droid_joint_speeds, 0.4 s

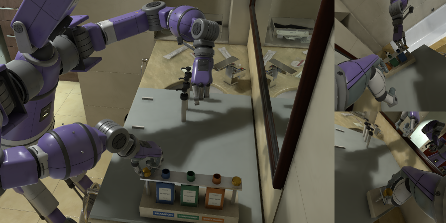R joints 128 49 -106 117 86 -44 10, 470 -63 176, 0 -1 -100, 50 87 -1, 18, tips 14 29 124, 24 62 125, 6 62 125, -10 40 62. L joints 130 60 -92 95 118 -68 -37, 519 204 277, 0 0 -100, -35 94 1, 32, tips 16 -15 109, 16 -79 109, 6 -44 74, -10 -40 66. Torso joints 410. Base. Camera 826 -669 921, -34 72 -60, 90 43 0

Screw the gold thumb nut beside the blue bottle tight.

[-0.02, -0.17, 0.02, 0.37, -1.14, -0.76, 2.24, 0.97, 0.000, 0.000, 0.000, -0.001, -0.002, 0.002, 0.000, 0.000, 0.000, 0.000, 0.001, -0.008, -0.01, 0.00, 0.00, 0.00, 0.00, 0.01, 0.00, 0.66, 0.000, 0.000, 0.000, 0.000, 0.000, 0.000, 0.000, 0.000, 0.000, 0.000, 0.000, 0.000, 0.003, 0.000, 0.000, 0.000]
